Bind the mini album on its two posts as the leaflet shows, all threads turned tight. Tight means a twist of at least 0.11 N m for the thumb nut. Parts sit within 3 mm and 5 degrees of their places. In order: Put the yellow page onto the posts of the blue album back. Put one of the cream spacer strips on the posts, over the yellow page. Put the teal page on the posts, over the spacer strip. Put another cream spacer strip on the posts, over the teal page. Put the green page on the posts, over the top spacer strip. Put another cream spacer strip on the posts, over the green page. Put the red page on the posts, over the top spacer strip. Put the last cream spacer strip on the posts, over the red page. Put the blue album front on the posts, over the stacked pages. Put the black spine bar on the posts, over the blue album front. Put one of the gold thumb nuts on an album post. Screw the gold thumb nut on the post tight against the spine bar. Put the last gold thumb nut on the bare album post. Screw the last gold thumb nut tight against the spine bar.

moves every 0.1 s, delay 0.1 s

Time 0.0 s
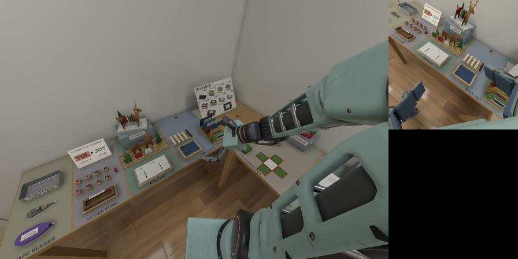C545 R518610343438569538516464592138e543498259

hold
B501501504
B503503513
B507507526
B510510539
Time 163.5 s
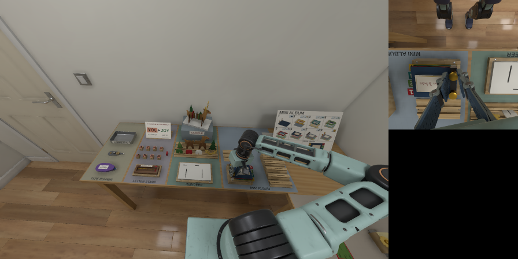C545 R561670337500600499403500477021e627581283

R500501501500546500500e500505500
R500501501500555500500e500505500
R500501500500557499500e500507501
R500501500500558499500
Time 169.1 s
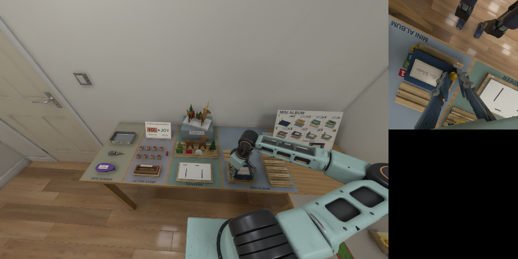C545 R561670337500600500422500437021e627579284

hold
R500500500500505500500
R500500500500525500500e500503500
R500500500500546500500e500505500
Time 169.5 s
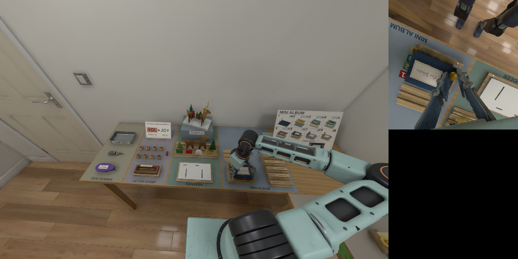C545 R561670337500600500421500439020e627579284

R500500500500555500500e502506497
R500500500500558500500e501506498
R500500500500558500500e501505498
R500500500500558500500e501505498
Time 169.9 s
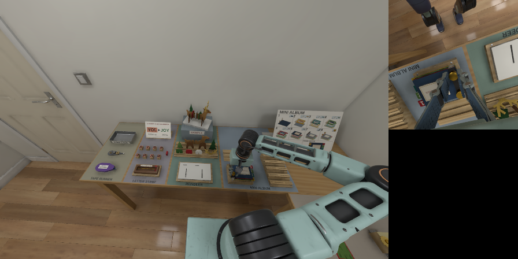C545 R561670337500600499403500523020e627582283

R500500500500557499500e502506498
R500500500500558499500e500505501
R500500500500558499500e500505501
R500501500500558500500e500508499
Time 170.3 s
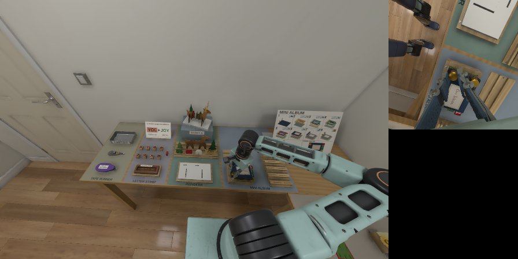C545 R561670337500600499445501583020e628584283

R500500500501558500500e501507497
R500500500500559500500e500507499
R500500500500558500500e500507500
R500500500500557500500e500507499
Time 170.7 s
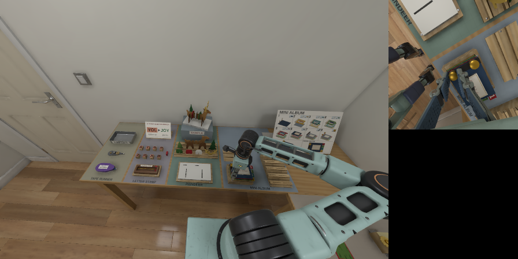C545 R561670337500600499539501592020e628587282

R500500500500558499500
R500501500500558499500
R500501500500557500500e501514496
R500501500501558500500e500520496
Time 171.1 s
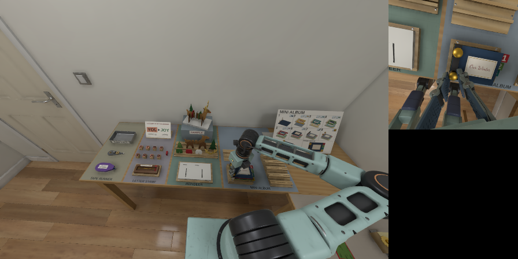C545 R561669337500600499596500529020e628587282

R500501500500557499500e500513499
R499501500500557500500e500511498
R499501500500559500500
R500501500500558500500e499510499
